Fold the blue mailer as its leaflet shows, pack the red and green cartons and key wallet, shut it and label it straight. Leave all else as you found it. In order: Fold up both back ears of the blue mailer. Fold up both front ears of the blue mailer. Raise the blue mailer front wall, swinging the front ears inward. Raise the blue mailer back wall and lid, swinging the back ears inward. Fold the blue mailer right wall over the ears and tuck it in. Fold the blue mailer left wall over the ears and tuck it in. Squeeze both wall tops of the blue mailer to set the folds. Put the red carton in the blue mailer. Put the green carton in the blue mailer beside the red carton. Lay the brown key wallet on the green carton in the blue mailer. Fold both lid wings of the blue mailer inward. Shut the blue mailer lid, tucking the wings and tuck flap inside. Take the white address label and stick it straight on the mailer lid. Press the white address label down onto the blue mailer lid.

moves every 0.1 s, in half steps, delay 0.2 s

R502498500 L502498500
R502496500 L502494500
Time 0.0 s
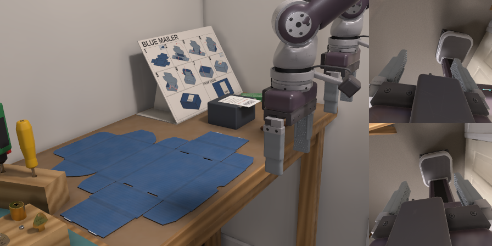C520 R591570474500600499564500577094e651480470 L543570404500600500565501576094e603478398

R502486500e500488500 L502486500e500488500
R502474500e500474500 L502474500e500474500
R504462501e500462500 L502462500e500462500
R504454501e502458500 L504452501e502458500
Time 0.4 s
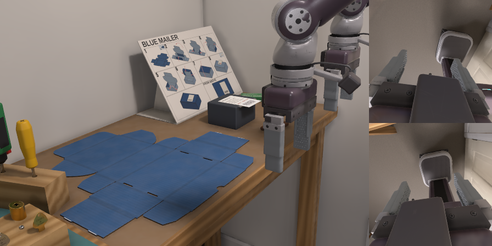C520 R591567474500600499564500577094e651478470 L543567403500600500565500576094e603476398

R502446500e504456501 L504446501e506456499
R502450500e502456500 L504448501e504456501
R502454500e500456500 L502454500e500456500
R502454500e502456500 L502456500e498456500
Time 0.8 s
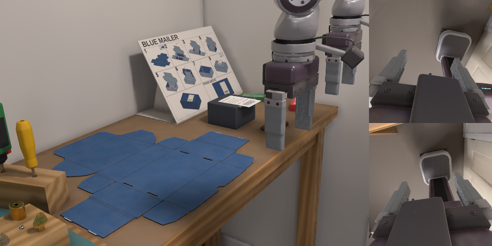C520 R591557474500600499564500577094e652468470 L543556403500600500565501576094e604466398

R502454500e500456500 L502454500e500454500
R502454500e502456500 L502452500e500454500
R502456500e500456500 L502454500e500456500
R502456500e500458500 L502456500e500456500
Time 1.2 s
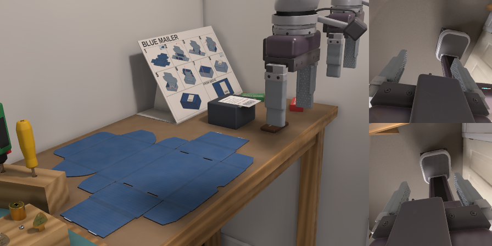C520 R591547474500600499564500577094e652458470 L543547403500600500565500576094e604457398

R504456501e500458500 L502456500e500456500
R504456501e500458500 L502456500e500456500
R502458500e500458500 L504458501e500458500
R502456500e500458500 L504456501e500458500
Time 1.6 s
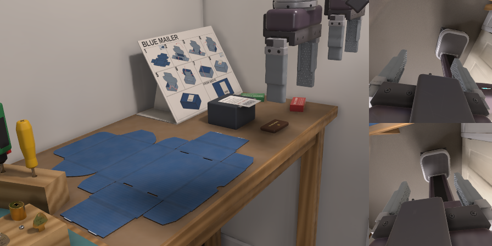C520 R591537474500600499564500577094e652449470 L543537403500600500565500576094e604447398

R502458500e500458500 L502458500e498456500
R504468501e496460501 L502468500e494460501
R502482500e496474499 L502480500e496474501
hold
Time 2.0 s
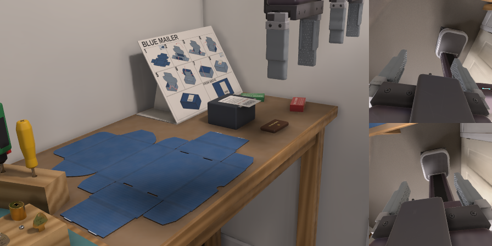C520 R591529474500600499564500577094e652440470 L543529403500600500565500576094e603438398

hold
hold
hold
hold
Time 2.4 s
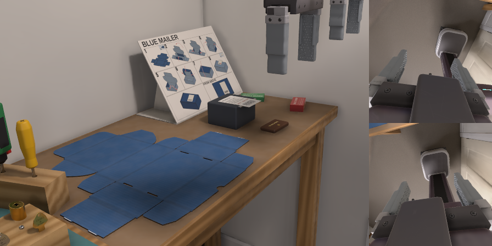C520 R591529474500600499564500577094e651439470 L543529403500600500565500576094e603437398

B503503500
B508511500
B514520501
B520528502
B527536502
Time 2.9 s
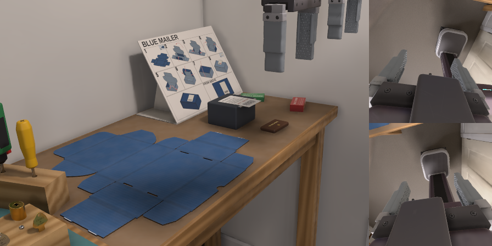C520 R587528473499600499564501577094e646439469 L539528403499600499564501576094e598437396

B532543502
B534547502
B537551502
B539553502
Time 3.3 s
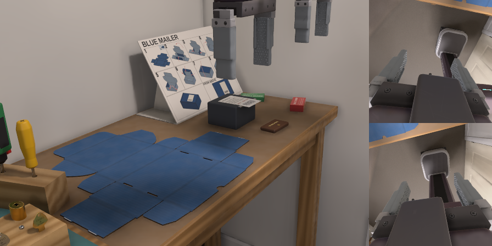C520 R564529467500600499563501578094e624439464 L516528396500600500564501577094e577437391

B539553502
R502498500 B539553502
B537550503
B534546503
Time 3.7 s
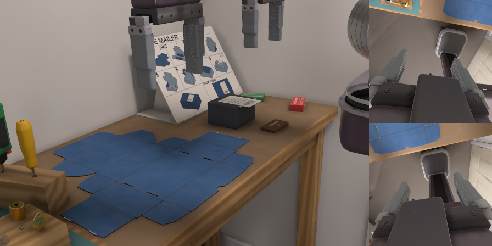C520 R536529459500600500563500578094e596439456 L488529388500600500564500577094e549437383

B530541502
B525534501
B519526501
B513518501
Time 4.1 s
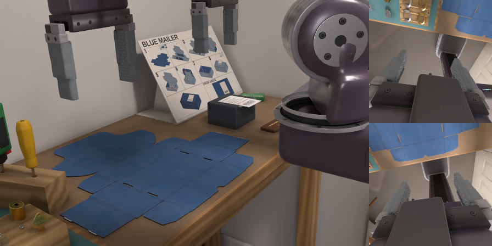C520 R513529453500600500562500578094e575439451 L466529382500600500563500578094e528437377

B507510500
hold
hold
hold
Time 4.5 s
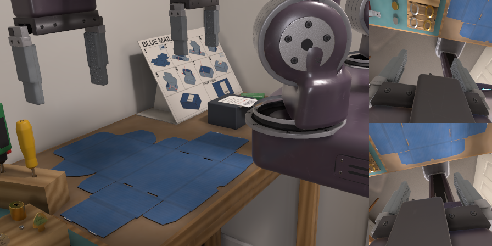C520 R508529451500600500562500578094e569439449 L461529380500600500563500578094e522437376

L500500500
hold
hold
hold
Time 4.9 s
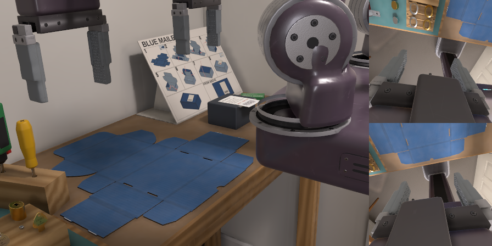C520 R508529451500600499562500578094e568439449 L461529380500600500563500578094e521437376

hold
R503504505 L503502506
R495528525 L495524538
R487554551 L486548573
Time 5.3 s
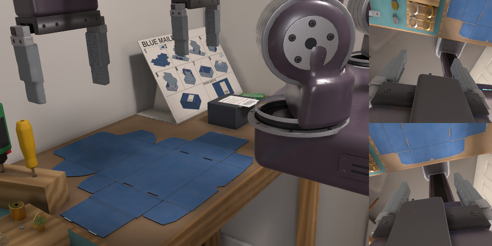C520 R508529451500600499562500578094e568439449 L461529380500600500563500578094e521437376

R481566564498500502500 L481560592502500498500
R481570566 L481562594
R483568564 L483560593
R486568561 L486560591502498500500
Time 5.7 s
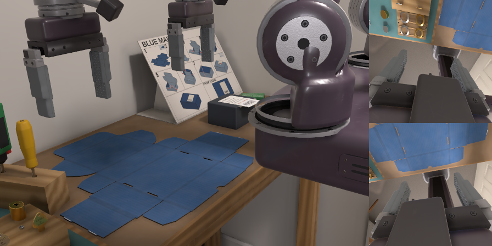C520 R504542463500600498562502578094e559444455 L457541398501600500563500578094e510441383

R486566561500500502500 L486558591504498501500
R483566562 L486560591
R483568562 L483562593504500499500
R483568562499500504500 L482560590
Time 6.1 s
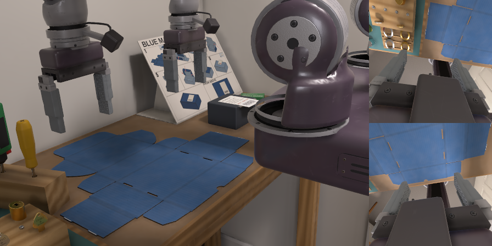C520 R500557477500600497562502578094e548453463 L453555418501600501562499578094e498450394

R484568560 L482560590
R484568560 L483560593504498501500
R483568562 L483560593
R483568562 L484562591504500501500
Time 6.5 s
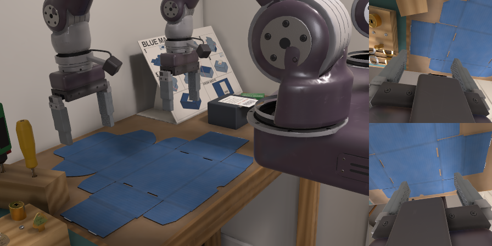C520 R496572490499600496562504578094e540465473 L449568438503600502562497579094e490463408

R482566560499498504500 L485558579504500501500
R482568560 L485556563
R484568560 L488560541
R485566554 L491568521
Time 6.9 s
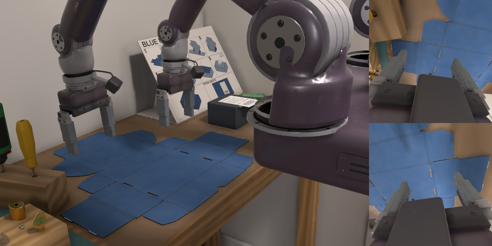C520 R491587503498600495561505579094e535480483 L445581455503600503561496579094e484479419

R487558539 L495576505
R491550523 L497580495
R495538509 L499564494
R498528500 L500544498
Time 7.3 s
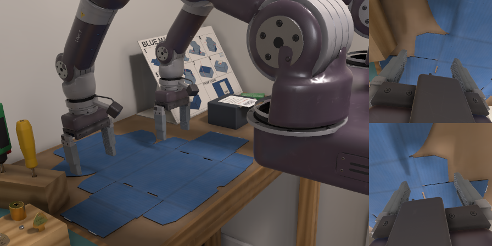C520 R488601512498600495561505579094e532495489 L443598457503600503561495579094e481492423

R500520498 L502530500
R503516496 L504522499
R500508498 L504510499
L502502500
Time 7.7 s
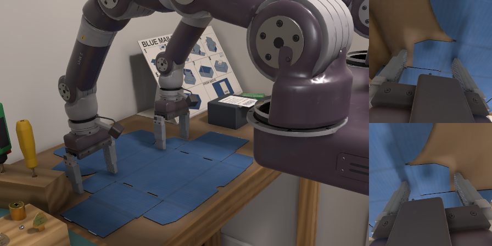C520 R488605512497600496561505579094e531499489 L443606457503600504562495579094e480498423

R500506498498500502500
hold
hold
L500504500
L500506500
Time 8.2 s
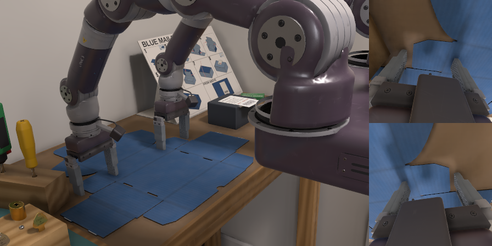C520 R488606512498600497561504579094e531499489 L444606457503600504561496579094e480499424

hold
hold
R498502498 L505502507
R494498497 L513498512
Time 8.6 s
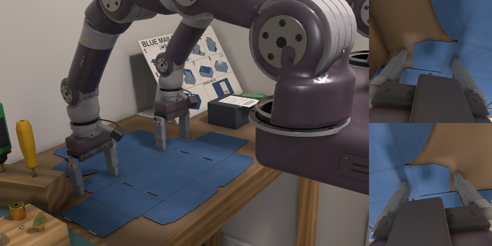C520 R488605512497600497561504579094e531500489 L444606457502600503561496579094e480499424

R491498493 L514498516
R491498489 L512496514
R495490489 L511488508502500498500
R497480492 L508478503
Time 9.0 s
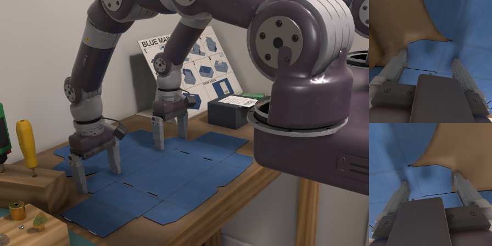C520 R486605512497600497561504579094e530500488 L445606460502600503561496579094e481499425

R495470489 L509470507
R493468489 L509470509
R495486491 L507486507
R499506496 L504508503
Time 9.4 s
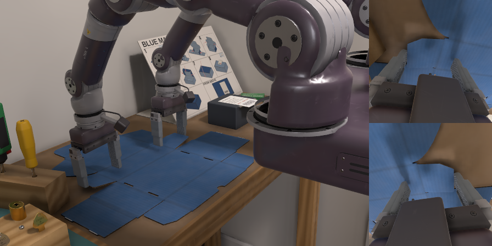C520 R486600511498600497561504579094e531496487 L446601460502600503561496579094e482494425

R500518498 L502518500
R500518498 L502518500
R504510503 L499512496
R507504507 L497506492
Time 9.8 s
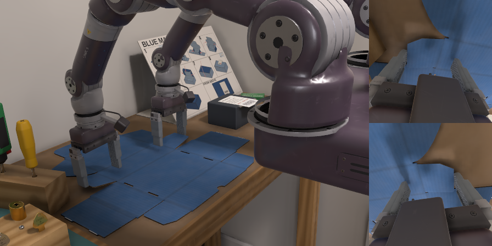C520 R486603511498600497561504579094e531498488 L446603460502600503562496579094e482497425

R509506507 L497506492
R504510501 L501510496
R499508494 L506508503
R493498489 L509498507
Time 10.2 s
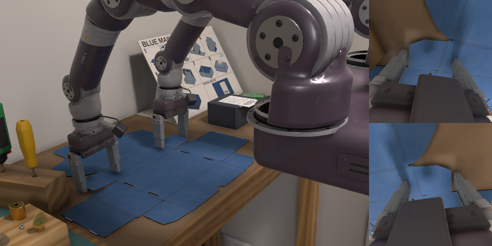C520 R487605513497600496561505579094e531499489 L445606459503600504561495579094e481498424

R494478487 L511476510
R494456487498500502500 L511454510502500498500
R488446482491500507500 L514446516509500495500
R487448478486500510494 L518450519514500490494
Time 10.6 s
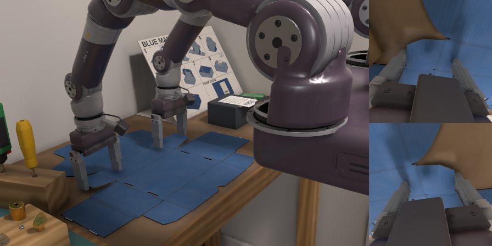C520 R486601511497600496561505579094e531496487 L446601460503600504561495579094e482495425

R490458483482500514500 L514458516518500484500
R493466489477500517472 L511468510521500483475
R495476493477500517500 L505476507523500483500
R497484494480500515475 L507484507520500485475
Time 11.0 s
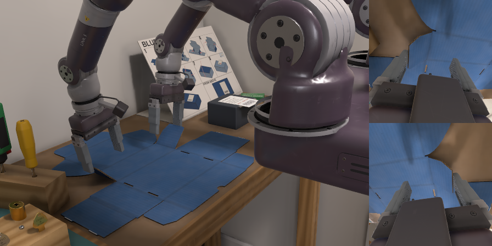C520 R483592507487598483560521577064e534489489 L449592463513598516560479577065e481489421

R490492485486500510500 L512492514514500490500
R482498471493500505490 L523500523507498495490
R475508462 L530508532
R473516460 L531516537502500498500
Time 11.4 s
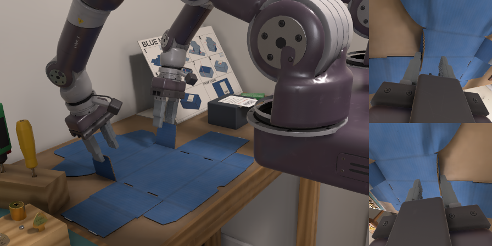C520 R480590504480594474558533575030e535490491 L451591467520594526558467575030e480489420

R475528462 L530526534
R478538469 L524536530
R485544480 L518546519
R492546487 L511546512
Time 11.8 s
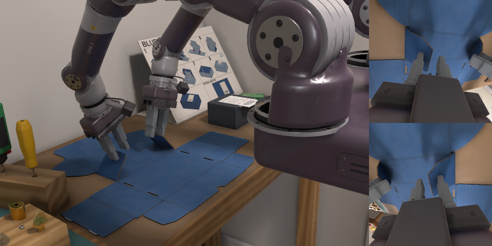C520 R475596497480594473558534574030e531495487 L457596474521594527558466574030e482494425

R499530492 L505530505
R504506499 L502504498
R509478507 L495476491
R516454516 L486454482
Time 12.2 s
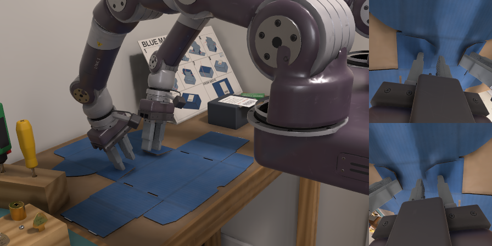C520 R473602495479594474558534575029e529500486 L459602476521594527558466574030e482499426

R521446525 L481446473
R528454530 L479454465
R535468541502500498500 L469470457495500503500
R540482544505500497513 L470482452493500505513
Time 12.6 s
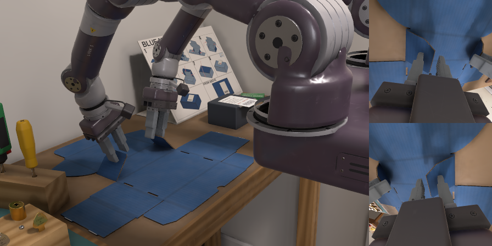C520 R477593500479594473558534574030e533492489 L454593471521594527558466574030e481491422

R549492513507500495500 L501492450493500505500
R556496475507500493500 L539496453491500505500
R559496455507500493500 L557496453491500507500
R561496454509500493540 L561498450491500507540
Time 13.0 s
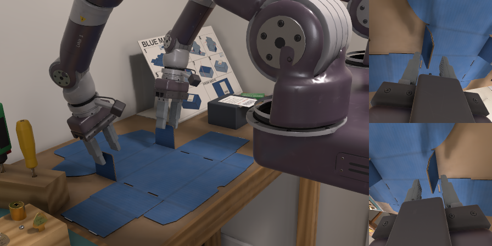C520 R487591503482596477559529576043e537485489 L454591461517596523559472576043e482484418

R575506454509500493540 L565506438491502507540
R589514454509500491521 L567514424489502507521
R599518455512498489500 L570518417487500508500
R601518453512498489500 L570518413487500508500
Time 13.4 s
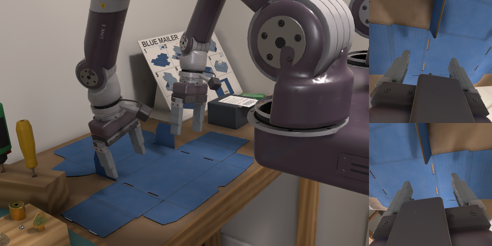C520 R503592493487598484560520577093e540476484 L467593447512598516560480577094e488476415

R599518453512500489500 L570518415487500508500
R595518456511500491500e505492480 L568520418487500508500
R576522464509500493500e504506482 L553522435489500507500e512500502
R552526475505500493500 L538526455493500505500
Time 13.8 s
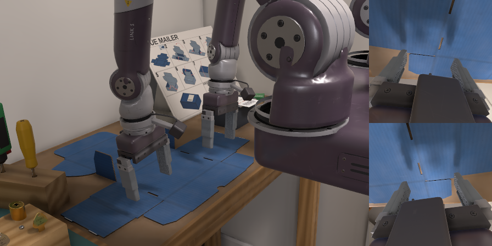C520 R524596484494600493561509579094e543472479 L482597429505600507561491579094e494473412

R528532484503500496500 L524532475
R511532491 L511532491
R505528493 L506528499
R501522496 L504522501
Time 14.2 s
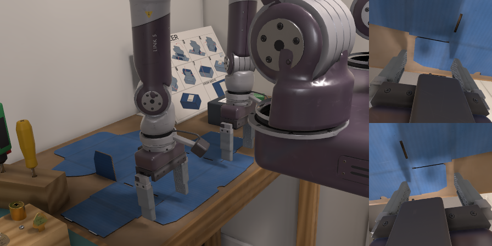C520 R531603480496600496561505579094e544478476 L487604423503600505561494579094e496478412

R500512498 L502512500
L502502500
hold
R500502498498500500500
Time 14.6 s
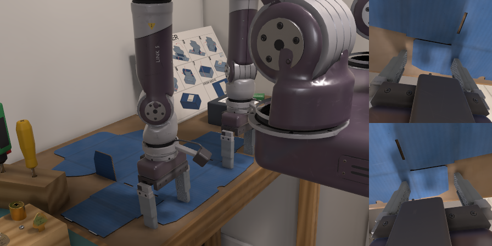C520 R531606480497600497561505579094e544480476 L488606424502600504561495579094e496481412

hold
hold
R499500494498502502500 L503500508500502498500
R496498487 L506498515
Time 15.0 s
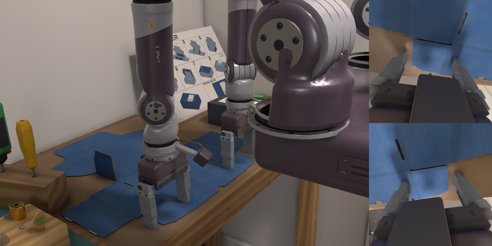C520 R531606480497600497561504579094e543480476 L488607424502600504561495579094e496481413

R492498485 L508498517
R490498486 L510498514
R491490491 L507490509
R495480493 L505480507
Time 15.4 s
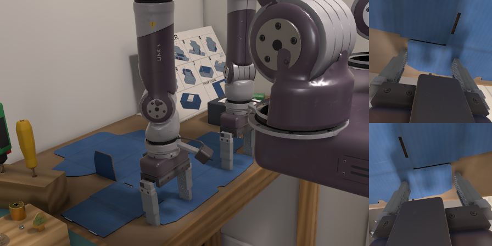C520 R530606477497600497562504578094e542480474 L489607426503600503562496579094e497480416

R491470491 L507470509
R491470489 L509470509
R493486493 L507486507
R494506497 L503506505
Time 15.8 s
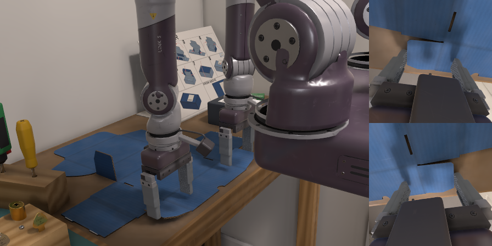C520 R530601476498600497562504578094e542475473 L489602427502600503562496579094e497475416

R496514497 L501514504
R496514499 L500516502
R499510504 L496510497
R503504508 L495504493
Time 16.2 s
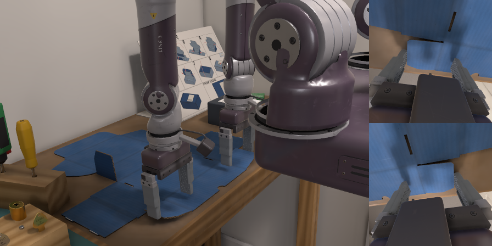C520 R530603477498600497562504579094e542478474 L489604426502600503562496578094e497478416

R505506507 L495504493
R504510501 L500510498
R499506494 L505508505
R493498489 L509500509
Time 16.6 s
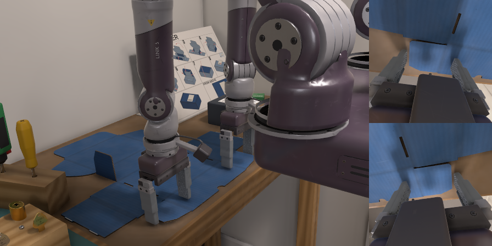C520 R531605478497600496562505578094e543480475 L488606426503600504562495578094e496480414

R491478489 L511478510
R491456489498500502500 L511456512502502498500
R486448482491500507500 L516448518509500493500
R483450477484500512494 L517450521516500488494
